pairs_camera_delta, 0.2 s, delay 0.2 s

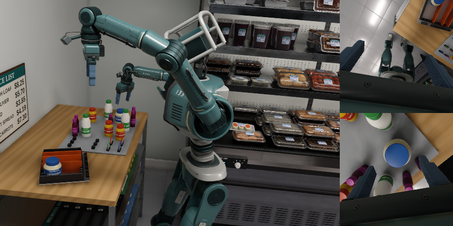R -289 -76 2126, -23 86 45, 59 -24 77, 79. L -277 -125 1225, -8 93 35, -28 -35 89, 110. Base. Camera 850, 7 -93 -35

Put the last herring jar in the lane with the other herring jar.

R: position x=-2 y=+9 z=+5 rotation rx=+0.2 ry=+0.1 rz=+0.0 | L: position x=+0 y=+0 z=+0 | base forward=+0 left=+0 turn_left=+0.0
